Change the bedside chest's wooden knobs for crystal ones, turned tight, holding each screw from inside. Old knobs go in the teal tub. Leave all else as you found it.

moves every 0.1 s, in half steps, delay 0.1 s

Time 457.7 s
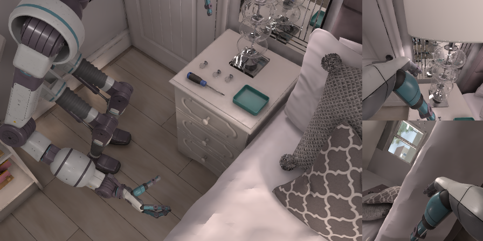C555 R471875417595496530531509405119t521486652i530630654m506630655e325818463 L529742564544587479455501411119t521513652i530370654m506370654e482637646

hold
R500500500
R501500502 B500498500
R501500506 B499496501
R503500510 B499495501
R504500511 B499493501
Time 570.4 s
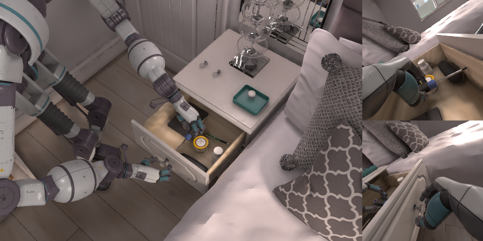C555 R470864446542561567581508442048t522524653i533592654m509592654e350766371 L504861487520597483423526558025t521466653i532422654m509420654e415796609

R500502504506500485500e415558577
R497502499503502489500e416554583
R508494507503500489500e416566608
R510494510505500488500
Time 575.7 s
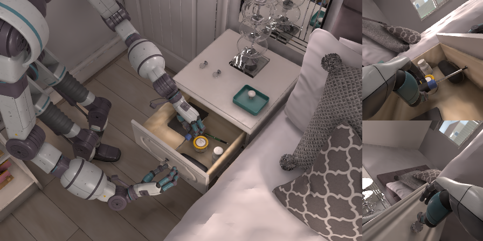C555 R479863439565500576571462440036t518535652i533591654m509591654e346804440 L504861487520597483423526558025t521466653i532422654m509420654e415796609

R495522507t497490501
R490518510t500488501e505504513
R485514515t503488501 L498500497
R482506517t505488502
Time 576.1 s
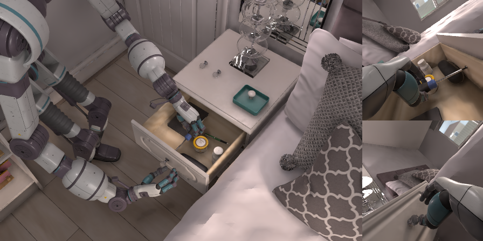C555 R477866440565501576571462440043t514528652i533591654m509591654e348805442 L504862487520597483423526558025t521466653i532422654m509420654e415796609

R482498517t507490502
R484488516t510493502
R489482513t510498501
R495480507t509503500
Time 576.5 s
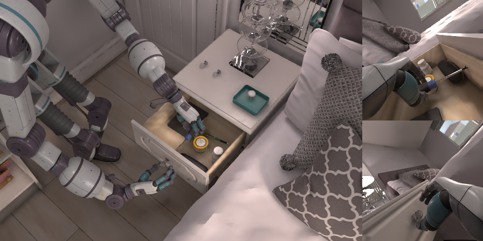C555 R474864443565501576571462441055t521516654i533591654m509591654e343804444 L504861487520597483423526558025t521466653i532422654m509420654e415796609

R500480500t506506500
R506480494t503507500
R509484491t501509499
R514490488t499510499
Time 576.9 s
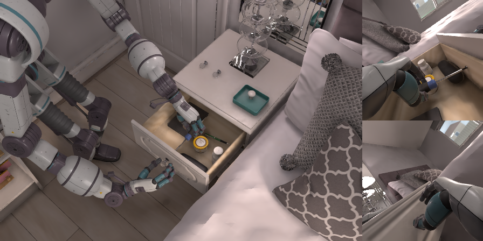C555 R475860443565501576571462441052t527519654i533591654m509591654e340804443 L504861487520597483423526558025t521466653i532422654m509420654e415796609

R517498486t497510499
R516504484t495509499
R515512485t493506499
R510520490t491502499
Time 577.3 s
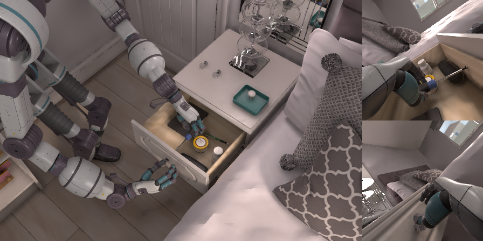C555 R478860440565500576571463440040t528531652i533591654m509591654e343804441 L504861487520597483423526558025t521466653i532422654m509420654e415796609

R507524496t491498500
R499526503t491494501
R495524507t493491501
R489520513t496488502
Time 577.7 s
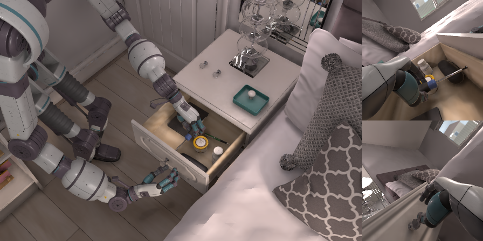C555 R478865439565500576571462440037t517534651i533591654m509591654e348805441 L504862487520597483423526558025t521466653i532422654m509420654e415796609

R486516517t499486502
R483508519t503485502
R481498520t506486502
R484490516t508491501
